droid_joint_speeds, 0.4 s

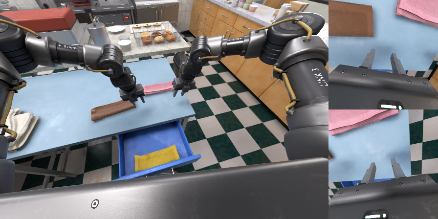R joints 102 23 -113 96 -59 4 -26, 577 -139 935, 14 17 -98, 18 -97 -14, 44. L joints 105 17 -115 105 -58 -2 5, 540 100 935, 19 -13 -97, 13 -98 15, 44. Torso joints 736. Base. Head -6 54. Camera 123 -7 1422, 58 -6 -81, -10 -100 0

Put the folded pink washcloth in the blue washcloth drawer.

[-0.09, -0.12, -0.06, -0.71, 0.15, 0.24, -0.49, 0.60, -0.08, -0.18, -0.08, -0.67, 0.16, 0.16, -0.42, 0.60, 0.000, 0.000, 0.000, 0.000, 0.00, 0.00]
